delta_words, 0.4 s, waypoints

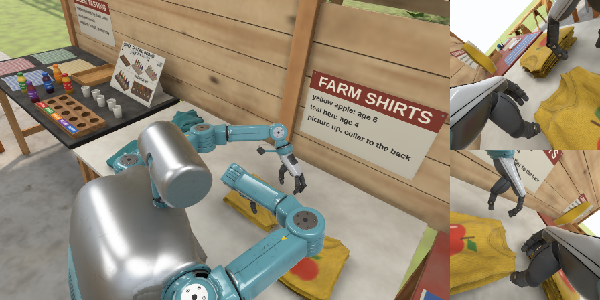R 175 811 738, 7 99 9, 100 -8 2, 48, tips 15 15 124, 21 78 125, 4 78 125. L 286 817 870, 1 100 -1, -67 2 75, 52, tips 15 -13 124, 21 -80 126, 4 -80 125. Base. Camera 906, 3 60 80, 100 -4 0

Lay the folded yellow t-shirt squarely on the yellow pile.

R left 2 down 8 away 14 tipaway 2 cw 19 open 5t500498500i500502500m500502500 L left 5 down 9 away 4 open 1t500500500i500501500m500501500 B500500500
